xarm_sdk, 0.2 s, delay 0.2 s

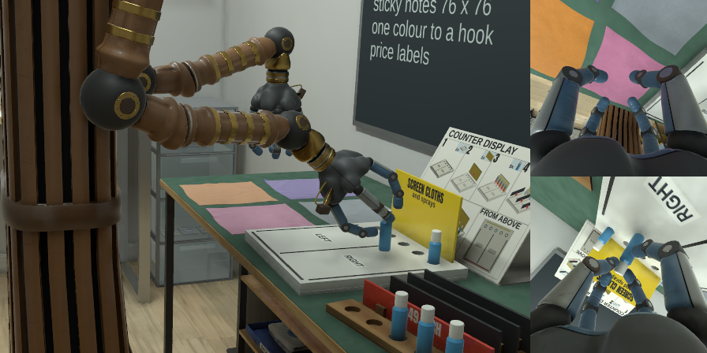R 552 -130 124, 76 -15 -64, 19 98 0, 17, tips 0 -12 180, 45 0 179, 0 25 181, -32 0 179. L 470 331 178, 0 0 -100, 97 -26 0, 60, tips 0 40 179, 40 0 179, 0 -40 179, -40 0 179. Base. Camera -239 -1459 548, 35 91 -23, 94 -35 4
right.set_servo_cartesian([552.2, -129.6, 123.5, 179.6, 50.3, 168.5])
right.set_gripper_position(75)
right.move_thumb(0.0, -11.9, 180.1)
right.move_index(44.7, -0.2, 178.7)
right.move_middle(-0.2, 25.0, 181.1)
right.move_ring(-32.2, 0.2, 178.5)
left.set_servo_cartesian([469.8, 331.3, 178.1, 179.9, -0.1, 74.9])
left.set_gripper_position(261)
left.move_thumb(0.0, 39.8, 178.8)
left.move_index(39.5, 0.0, 178.8)
left.move_middle(0.0, -39.8, 178.8)
left.move_ring(-39.5, 0.0, 178.8)
base.move(0.0, 0.0, 0.0)

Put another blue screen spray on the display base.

right.set_servo_cartesian([577.7, -128.1, 123.6, 179.5, 50.3, 168.4])
right.set_gripper_position(12)
right.move_thumb(0.0, -9.1, 178.6)
right.move_index(44.3, -0.2, 178.8)
right.move_middle(-0.1, 21.0, 178.8)
left.set_servo_cartesian([470.1, 331.2, 177.9, 179.9, -0.1, 74.9])
left.set_gripper_position(262)
left.move_index(39.9, 0.0, 179.0)
left.move_middle(0.0, -40.1, 179.0)
left.move_ring(-39.9, 0.0, 179.0)
base.move(0.0, 0.1, 0.0)
